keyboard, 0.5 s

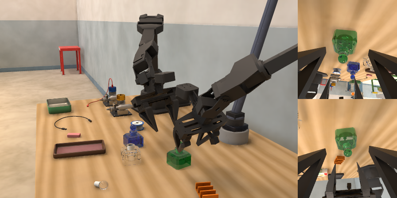R 50 309 837, 35 83 -42, 83 -7 55, 66. L 108 329 737, -27 83 48, -84 5 -55, 66. Camera 413, 0 26 96, 100 0 0

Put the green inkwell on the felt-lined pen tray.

R> d12 f14 s21 q1 j2 L> d50 r42 s84 j1
